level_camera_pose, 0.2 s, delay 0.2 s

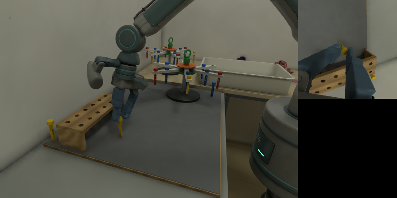R -95 313 542, -18 97 -16, -73 -25 -64, 18. Base. Camera 409, 1 41 91, 100 -3 0
R476578386482597484427475436018 B500500500

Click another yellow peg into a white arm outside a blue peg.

R477576386481597483426475437009
